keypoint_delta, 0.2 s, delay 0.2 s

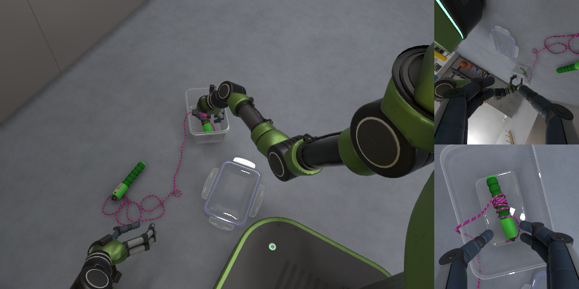R 33 1038 790, 0 96 26, 100 0 -2, 44, tips 0 -31 146, 12 30 146, -12 30 147. L -143 878 283, 58 47 67, -81 44 39, 40, tips 0 29 145, 12 -28 147, -12 -28 147. Camera 1145, 6 84 54, 100 -7 0

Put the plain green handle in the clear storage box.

R501413500504500499495500499t500500500i500500500m500501500 L500500500503498498496502501t500500501i500500500m500500500
